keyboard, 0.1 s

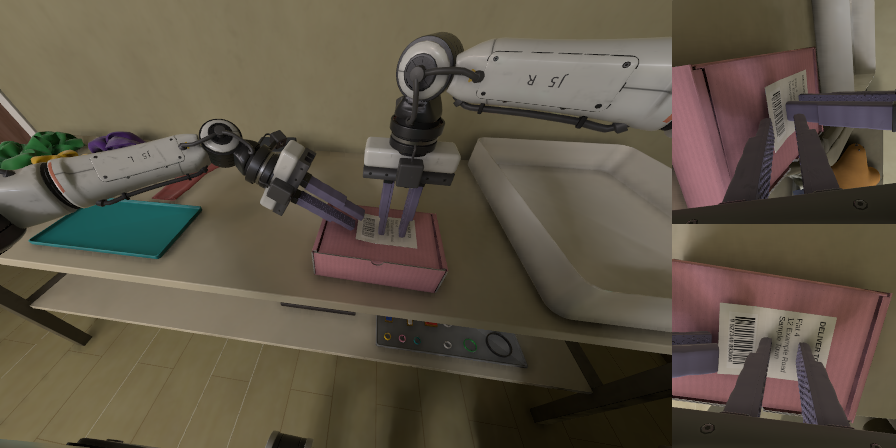R 108 308 320, 0 100 1, 98 0 -17, 27. L 33 294 332, 85 50 -15, 49 -87 -9, 22. Base. Head 9 43. Camera 391, 0 68 73, 100 0 0

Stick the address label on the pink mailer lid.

R> r1 L> a19 r11 w3 z30
